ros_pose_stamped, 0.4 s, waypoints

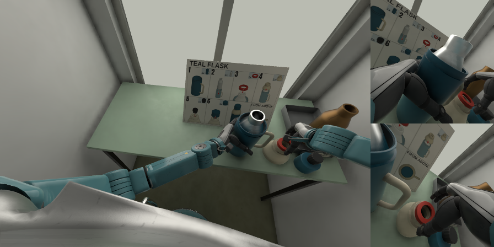R 503 -308 109, 0 0 -100, 97 -24 0, 81, tips 15 -1 125, 24 94 126, 7 95 126. L 486 -148 113, 22 -92 -31, -97 -23 0, 96, tips 15 24 117, 21 -127 109, 4 -115 120. Camera 133 18 642, 55 14 -83, 25 -97 0
right_pose: {position: {x: 0.5025, y: -0.3076, z: 0.1086}, orientation: {x: -0.787, y: -0.617, z: 0.001, w: 0.001}}
right_gripper: {position: 0.0807}
right_thumb: {thumb_x: 0.0149, thumb_y: -0.0013, thumb_z: 0.1246}
right_index: {index_x: 0.0235, index_y: 0.0941, index_z: 0.1256}
right_middle: {middle_x: 0.0065, middle_y: 0.0947, middle_z: 0.1257}
left_pose: {position: {x: 0.4862, y: -0.1478, z: 0.1131}, orientation: {x: 0.635, y: -0.503, z: 0.459, w: 0.364}}
left_gripper: {position: 0.0960}
left_thumb: {thumb_x: 0.0149, thumb_y: 0.0238, thumb_z: 0.1167}
left_index: {index_x: 0.0211, index_y: -0.1270, index_z: 0.1093}
left_middle: {middle_x: 0.0037, middle_y: -0.1154, middle_z: 0.1202}

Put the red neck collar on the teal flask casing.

right_pose: {position: {x: 0.5026, y: -0.3073, z: 0.0974}, orientation: {x: -0.787, y: -0.617, z: 0.000, w: 0.001}}
right_gripper: {position: 0.0806}
right_thumb: {thumb_x: 0.0149, thumb_y: -0.0012, thumb_z: 0.1246}
right_index: {index_x: 0.0235, index_y: 0.0943, index_z: 0.1256}
right_middle: {middle_x: 0.0065, middle_y: 0.0949, middle_z: 0.1257}
left_pose: {position: {x: 0.4863, y: -0.1479, z: 0.1135}, orientation: {x: 0.635, y: -0.503, z: 0.460, w: 0.364}}
left_thumb: {thumb_x: 0.0151, thumb_y: 0.0163, thumb_z: 0.1208}
left_index: {index_x: 0.0211, index_y: -0.1271, index_z: 0.1093}
left_middle: {middle_x: 0.0038, middle_y: -0.1145, middle_z: 0.1201}
